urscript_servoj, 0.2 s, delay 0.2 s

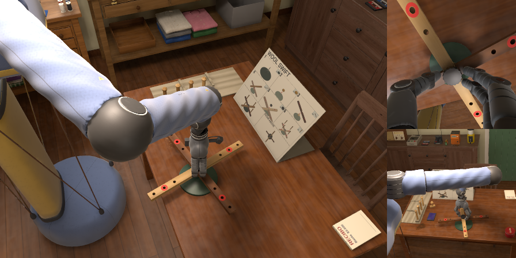R joints 77 64 -113 105 -58 -15 -124, 591 -480 863, 0 -1 -100, -30 -95 1, 48, tips 0 -36 177, 15 35 178, -15 35 178. Torso joints 929. Base. Camera 339 -1143 1917, 21 61 -77, 95 -32 1
servoj([1.3377, 1.1209, -1.9747, 1.8379, -1.0044, -0.2670, -2.1702])
rq_move(174)
set_thumb([0.000, -0.036, 0.177])
set_index([0.015, 0.035, 0.178])
set_middle([-0.015, 0.035, 0.178])
set_torso([0.929])
set_base([0.000, 0.000, 0.0000])

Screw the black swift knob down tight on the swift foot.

servoj([1.3863, 1.1138, -2.0391, 1.8421, -0.9807, -0.2500, -2.7616])
set_thumb([0.000, -0.036, 0.176])
set_torso([0.928])
set_base([0.000, 0.000, 0.0003])
